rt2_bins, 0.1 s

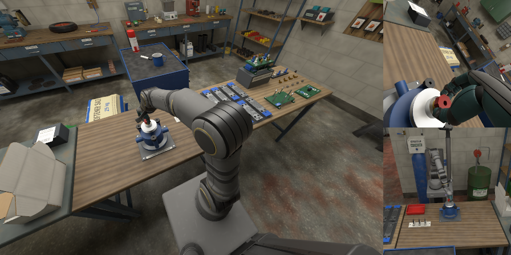R 492 136 183, -1 -1 -100, 92 38 -2, 23, tips 14 21 104, 20 56 105, 5 58 105. Base. Camera 6 126 659, 56 -28 -78, -45 -89 0

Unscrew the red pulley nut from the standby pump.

0 128 128 128 129 127 167 229 128 128 128 128 128 128 128 128 128 128 128 128
